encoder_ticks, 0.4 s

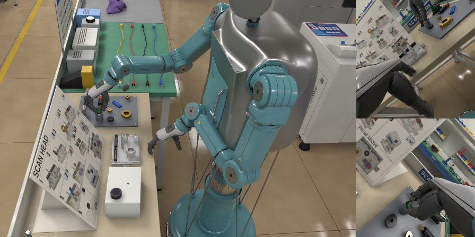R joints 27 24 -24 93 20 -68 19, 538 -226 866, 0 0 -100, 99 11 0, 14, tips 16 31 124, 24 59 125, 6 61 125. L joints 10 9 -69 111 -26 -90 66, 282 -16 815, -1 0 -100, -100 0 1, 96, tips 15 12 123, 21 -106 124, 4 -104 125. Torso joints 371. Base. Camera 479 917 1775, -19 -74 -64, -98 17 9
2352,2319,1773,3105,2270,1271,2261,14,16,31,124,24,59,125,6,61,125,2157,2145,1268,3306,1754,1019,2801,96,15,12,123,21,-106,124,4,-104,125,371,0,0,2048

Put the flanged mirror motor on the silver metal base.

2368,2328,1781,3142,2284,1221,2264,0,16,41,122,23,54,124,6,55,123,2155,2145,1277,3296,1780,1022,2796,96,15,12,123,21,-106,124,3,-107,126,370,0,0,2048
